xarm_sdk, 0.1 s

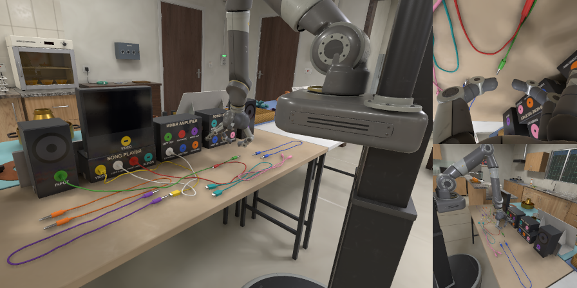R 450 -242 80, 14 -26 -95, 98 14 10, 26, tips 0 -26 158, 30 125 157, 0 24 160, -30 124 157. Base. Camera -7 718 437, 47 -82 -32, -86 -51 4
arm.set_servo_cartesian([449.7, -241.7, 80.3, 173.8, 16.2, 96.5])
arm.set_gripper_position(147)
arm.move_thumb(0.0, -26.1, 157.9)
arm.move_index(30.3, 125.0, 156.5)
arm.move_middle(0.0, 23.6, 159.8)
arm.move_ring(-30.3, 124.3, 157.2)
base.move(0.0, 0.0, 0.0)

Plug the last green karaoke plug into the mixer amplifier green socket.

arm.set_servo_cartesian([449.7, -243.5, 76.5, 174.4, 20.9, 88.7])
arm.set_gripper_position(150)
arm.move_thumb(0.0, -26.7, 157.4)
arm.move_index(30.3, 124.4, 156.4)
arm.move_middle(0.0, 23.9, 160.0)
